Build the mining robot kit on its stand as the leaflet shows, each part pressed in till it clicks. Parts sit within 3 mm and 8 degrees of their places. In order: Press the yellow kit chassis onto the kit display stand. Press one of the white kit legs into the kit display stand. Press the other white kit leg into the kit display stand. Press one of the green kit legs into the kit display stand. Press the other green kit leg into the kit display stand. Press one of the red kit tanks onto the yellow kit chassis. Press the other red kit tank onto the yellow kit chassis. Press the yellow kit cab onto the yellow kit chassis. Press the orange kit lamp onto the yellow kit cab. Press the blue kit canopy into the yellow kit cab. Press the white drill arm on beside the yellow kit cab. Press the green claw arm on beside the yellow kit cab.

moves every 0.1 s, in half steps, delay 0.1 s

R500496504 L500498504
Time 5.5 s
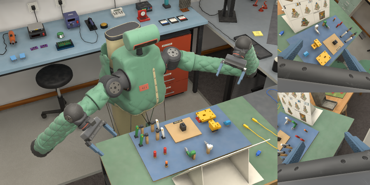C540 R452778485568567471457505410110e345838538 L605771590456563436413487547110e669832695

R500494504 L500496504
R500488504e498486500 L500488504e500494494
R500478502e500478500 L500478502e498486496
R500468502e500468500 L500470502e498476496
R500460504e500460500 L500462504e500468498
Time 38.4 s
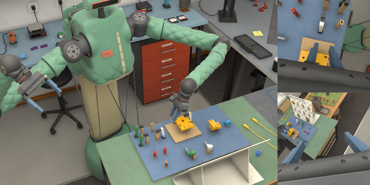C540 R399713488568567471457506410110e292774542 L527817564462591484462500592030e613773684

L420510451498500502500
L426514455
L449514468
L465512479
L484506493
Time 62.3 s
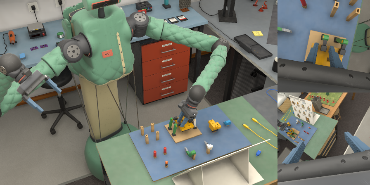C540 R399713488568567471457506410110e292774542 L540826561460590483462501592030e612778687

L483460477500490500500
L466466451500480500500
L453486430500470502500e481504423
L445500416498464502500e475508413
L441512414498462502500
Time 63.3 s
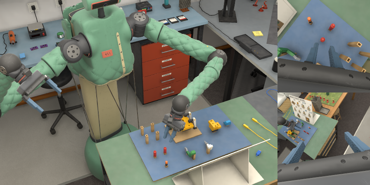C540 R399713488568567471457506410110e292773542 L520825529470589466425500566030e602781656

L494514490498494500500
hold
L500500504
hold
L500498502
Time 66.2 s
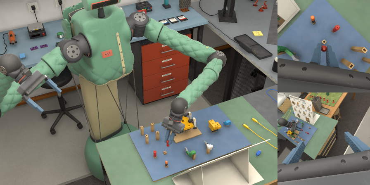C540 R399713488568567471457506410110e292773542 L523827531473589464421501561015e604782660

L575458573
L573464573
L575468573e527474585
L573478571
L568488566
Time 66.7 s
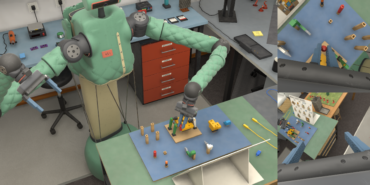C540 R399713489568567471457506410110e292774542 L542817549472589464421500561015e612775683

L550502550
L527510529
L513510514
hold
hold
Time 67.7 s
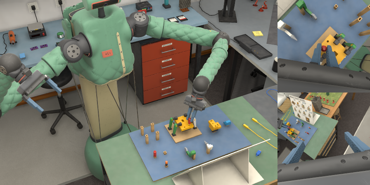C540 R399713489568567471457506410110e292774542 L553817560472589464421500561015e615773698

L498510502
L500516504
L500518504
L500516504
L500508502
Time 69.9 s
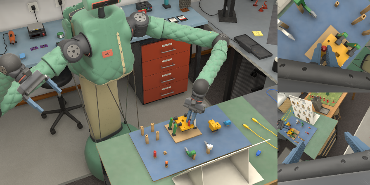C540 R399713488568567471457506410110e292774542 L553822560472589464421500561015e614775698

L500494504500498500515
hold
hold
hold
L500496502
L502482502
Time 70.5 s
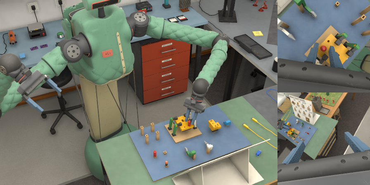C540 R399713489568567471457506410110e292774542 L553822560473589464420500560030e614775698

L498466500
L486456491e501484472
L467460477e498488452
L444478458e489502424
L426498443e480516405
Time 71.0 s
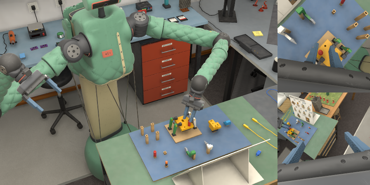C540 R399713489568567471457506410110e292774542 L548813556473589464420500560030e615772693

L416512435e474522395
L415520433e468526393
L416524435e466524399
L420522439498500502500
L420524439
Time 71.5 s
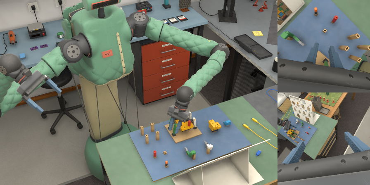C540 R399713488568567471457506410110e292773542 L527818538472589464420500560030e608776669

L418528439
L420532439
L426530443
L446524458
L465518475
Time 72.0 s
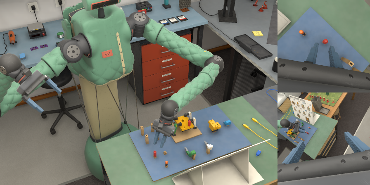C540 R399713488568567471457506410110e292773542 L507826522472589464421499561030e597783646

L484510491
hold
hold
hold
L500516502
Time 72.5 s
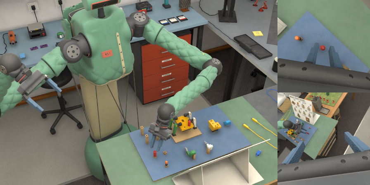C540 R399713489568567471457506410110e292773542 L504829520472589463420500561030e594785642

L500532502
L500538504500500498500
L500532504
L500518502
hold
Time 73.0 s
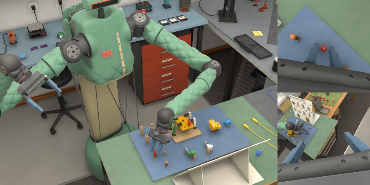C540 R399713488568567471457506410110e292773542 L504837520473589464420500561030e593789642

hold
L500496504500500500470
hold
hold
L500498502
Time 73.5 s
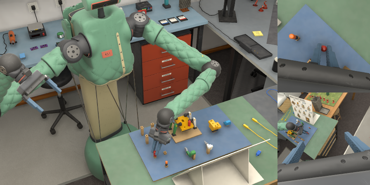C540 R399713488568567471457506410110e292773542 L504837520473589464420500561015e593789643

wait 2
L500486502
L502472504e502484492
L513460514
L527454525
L546452542
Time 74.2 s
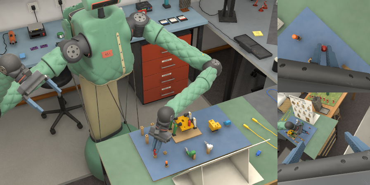C540 R399713488568567471457506410110e292773542 L505832521473589463420500560015e595785645

L560454556
L570458563
L572464565
L574468565
L572470565
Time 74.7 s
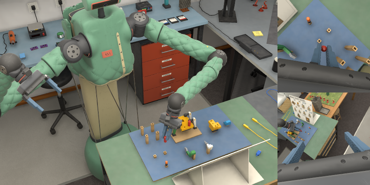C540 R399713489568567471457506410110e292773542 L520822534473589463420501560015e604780660

L572474565500502502500e531478579
L574478565
L572484563
L566490560
L548500544
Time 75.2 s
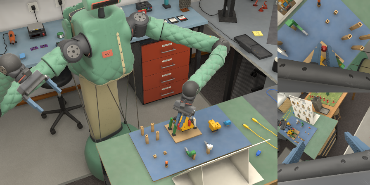C540 R399713489568567471457506410110e292774542 L539816551472589463421500561015e612775683

L531506529
L515506513
hold
hold
hold
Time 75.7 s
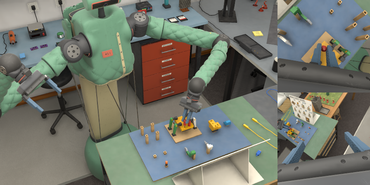C540 R399713488568567471457506410110e292774542 L546817557472589464421500561015e614774692

hold
hold
L500500504
L500504504
L500510504
L502516502
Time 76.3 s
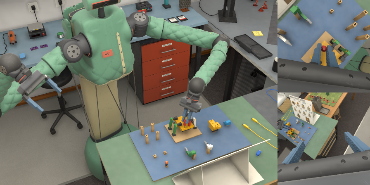C540 R399713488568567471457506410110e292774542 L546818557472589464421500561015e614774693

L502518502
L500516502
L500508502498498498500
hold
L500500502500500500500
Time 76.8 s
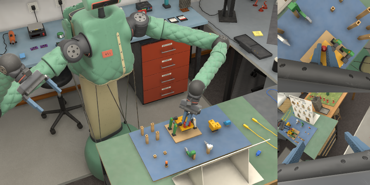C540 R399713489568567471457506410110e292774542 L547822557472589463421500561015e614776693

hold
hold
L500506504
L500510504
L500516502
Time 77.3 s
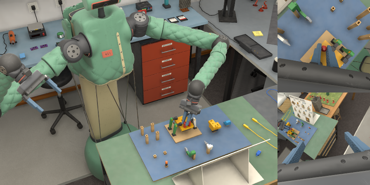C540 R399713488568567471457506410110e292774542 L547822557472589463421500561015e614776693

L500520502
L500520502
hold
L500512502
L500504502e500496488
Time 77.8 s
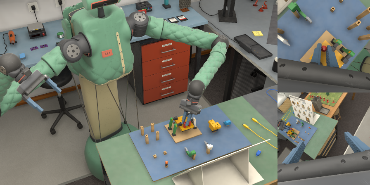C540 R399713489568567471457506410110e292774542 L546822557472588462421501561015e613777693

L500500502
L500496502
hold
hold
L500494502500500500515
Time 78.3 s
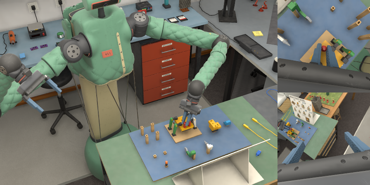C540 R399713488568567471457506410110e292774542 L546822557472589463421500561015e614776693

hold
hold
L500498504
L500490504
L500474504
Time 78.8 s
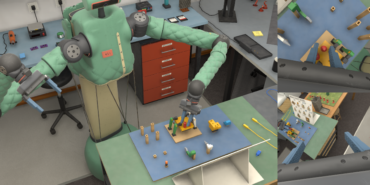C540 R399713488568567471457506410110e292774542 L546822557472589464421500561030e614775693

L506460504498496500500
L514456505500490500500
L528464507500480500503
L540478507500470500500
L548492508500466500503
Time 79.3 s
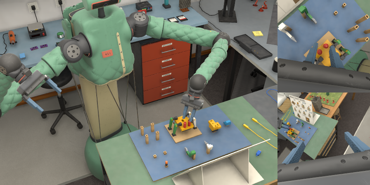C540 R399713488568567471457506410110e292774542 L551813558476589461415500552033e615772694

L552498510500464500500
L552502510500462500504
L550506510500462500500
L552508510500462500503e500496510
L552508510500464498500
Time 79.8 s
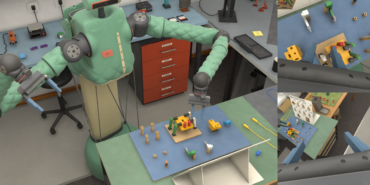C540 R399713488568567471457506410110e292774542 L565814560492589455402500518043e616771703

L552510510500464498500
L552512510502462500500
L554514512502462500500
L552516512500464500500
L550522512500464500500
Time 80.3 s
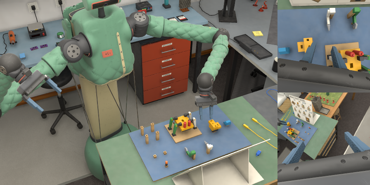C540 R399713488568567471457506410110e292774542 L578818562506589456401500487043e616771706

L548524512500466498500
L540524511500472498500
L526524507500480500500
L512518506500488500500
L506508504
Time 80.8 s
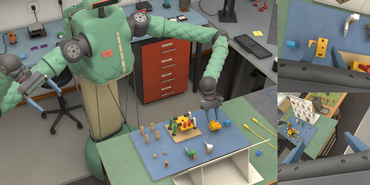C540 R399713488568567471457506410110e292774542 L588824564516590459407500463043e615774708

L502500504
hold
hold
L500512502
L500526502e498510490
L500532504e498510490
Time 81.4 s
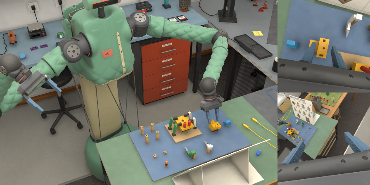C540 R399713488568567471457506410110e292774542 L588826564517589459407500462043e615775708

L500528504
L500518504
hold
hold
L500498502500500500460
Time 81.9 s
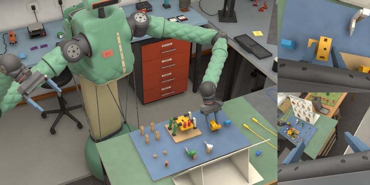C540 R399713488568567471457506410110e292774542 L588832564517589459407501462043e614776708

L500498502500500500460
L500498502500500500460
L500498504500500500471
hold
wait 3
L500484502
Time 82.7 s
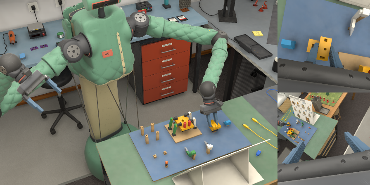C540 R399713488568567471457506410110e292774542 L588832564517589459407501462029e614776708

L500468502
L494448504500494500500
L488436504500486500500
L480432503500476500500
L472440503500468500500
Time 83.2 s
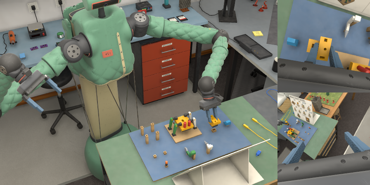C540 R399713489568567471457506410110e292774542 L587821564520589460410500456029e615774707

L470452505500462500500e498492450
L468460505500462500500e498494450
L470468505500462500500e496500448
L468474505500462500500e494504444
L468476505500462500500
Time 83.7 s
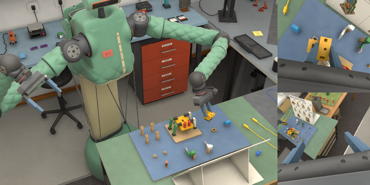C540 R399713488568567471457506410110e292774542 L578811565532589469430500429029e615772697

L466480505500462500500
L466482507500462500500
L468484507500464500500
L468486507500464500500
L466490507502462500500e488492438
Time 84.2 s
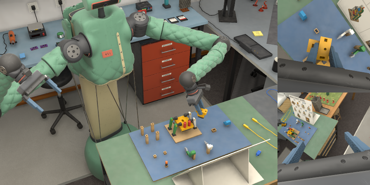C540 R399713488568567471457506410110e292774542 L570807566540589481458500409029e613773684

L466492507500462500500e492472442
L466490507500462500500e492464442
L464494507500462500500e492468446
L466494505500462500500e490468446
L464496507500462502500e486468444
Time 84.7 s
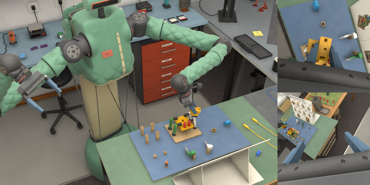C540 R399713488568567471457506410110e292774542 L561805567545589496491500400029e611767671

L464500507500464502500e486470448
L464504507500464500500e486472450
L466508507500462500500e484474451
L466514507500464500500e486474456
L470518507500468502500e484476459
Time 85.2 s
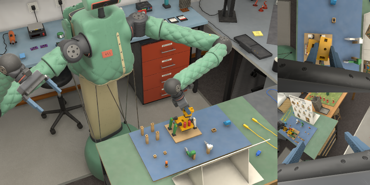C540 R399713488568567471457506410110e292774542 L551807568543589511525500403029e608759660

L478522505500480502500e489484470
L488522504500488500500e491492478
L496514504e496496488
Le496500490
L500498502500500502500
